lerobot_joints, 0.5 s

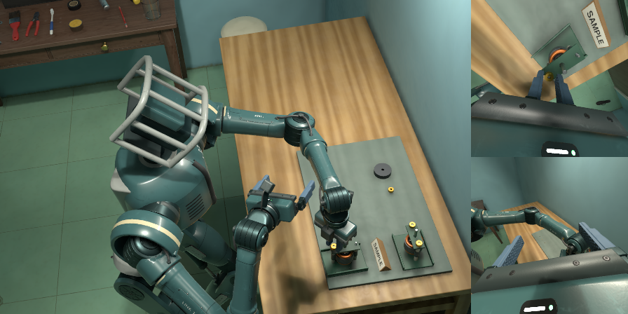R joints 60 28 -14 123 -86 78 -11, 385 -50 432, 22 94 -25, 96 -17 21, 110. L joints 82 10 -80 76 -99 97 125, 497 0 116, -1 1 -100, 86 -51 -1, 24. Torso joints 358. Base. Camera 596 -992 1635, -22 63 -75, 97 23 -10
{"right_j1.pos": 60.4, "right_j2.pos": 28.4, "right_j3.pos": -14.3, "right_j4.pos": 123.0, "right_j5.pos": -85.9, "right_j6.pos": 78.1, "right_j7.pos": -10.6, "right_grip.pos": 100, "left_j1.pos": 82.3, "left_j2.pos": 9.8, "left_j3.pos": -80.4, "left_j4.pos": 76.3, "left_j5.pos": -99.0, "left_j6.pos": 96.7, "left_j7.pos": 124.9, "left_grip.pos": 22, "t1.pos": 358.4, "forward.pos": 0.0, "left.pos": 0.0, "turn_left.pos": 0.0}

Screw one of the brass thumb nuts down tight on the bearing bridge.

{"right_j1.pos": 60.4, "right_j2.pos": 28.4, "right_j3.pos": -14.3, "right_j4.pos": 123.1, "right_j5.pos": -85.9, "right_j6.pos": 78.1, "right_j7.pos": -10.6, "right_grip.pos": 100, "left_j1.pos": 82.9, "left_j2.pos": 10.1, "left_j3.pos": -81.1, "left_j4.pos": 76.4, "left_j5.pos": -98.1, "left_j6.pos": 96.0, "left_j7.pos": 107.0, "left_grip.pos": 10, "t1.pos": 358.4, "forward.pos": -0.1, "left.pos": 0.1, "turn_left.pos": 0.0}
